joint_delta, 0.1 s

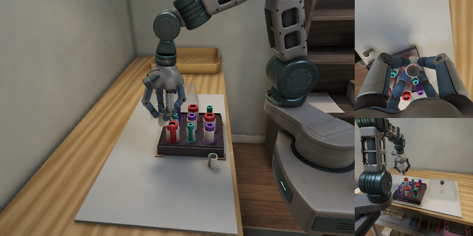R joints 63 -70 9 109 0 56 72, 507 -100 178, 10 2 -99, 43 -90 3, 31, tips 0 -26 157, 25 0 157, 0 24 157, -25 0 157. Torso joints 578. Base. Camera 370 536 552, 12 -84 -52, -99 -12 -4

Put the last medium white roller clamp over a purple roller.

R587494492483474505381486t500507497i488500495m500489495r512500495
